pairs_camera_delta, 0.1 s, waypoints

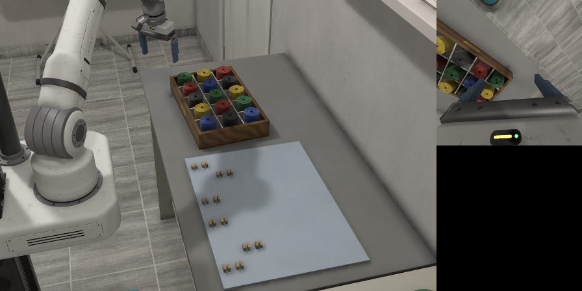R -193 -301 1815, 5 76 65, -87 -28 40, 110. Base. Camera 1804, -1 -80 -60

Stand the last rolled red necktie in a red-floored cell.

position x=-64 y=+9 z=-21 rotation rx=-3.1 ry=-1.3 rz=+1.2
